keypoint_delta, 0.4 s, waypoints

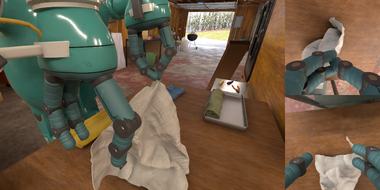R -56 136 150, 8 100 -5, -84 9 54, 60, tips 0 -39 146, 12 37 147, -12 38 147. L 29 89 311, 20 97 -13, 89 -23 -40, 0, tips 0 5 145, 12 -2 146, -12 2 144. Base. Camera 1138, 1 41 91, 100 -3 0

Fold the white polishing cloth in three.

R500501501505499497497500502t500500500i500500500m500500500 L489525534505500499497502502t500474482i500521487m500516490 B500500500
